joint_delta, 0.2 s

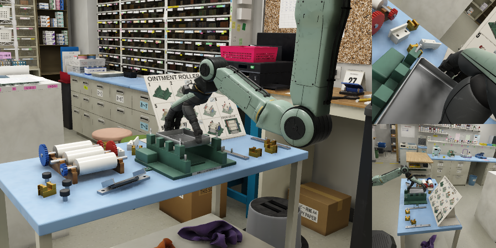R joints 16 -5 121 -2 -80 4, 517 -109 90, -1 1 -100, 94 -34 -1, 115, tips 21 -26 140, 28 138 141, 6 138 143, -16 137 140. Torso joints 749. Base. Camera -177 960 420, 52 -82 -22, -84 -54 2

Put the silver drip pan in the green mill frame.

R500488467500546502500t497510503i500489505m500492501r500495502
